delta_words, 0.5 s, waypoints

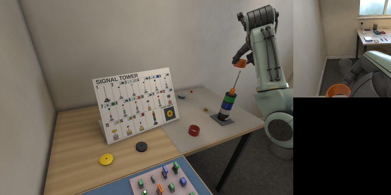R 469 172 686, -6 81 59, 100 0 10, 30, tips 19 22 149, 19 88 150, 8 54 76, -14 52 67. Base. Camera 515, 2 50 87, 100 -4 0

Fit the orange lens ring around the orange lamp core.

R left 3 down 8 near 23 tipaway 0 close 15t501511499i501489499m500499501r500500500
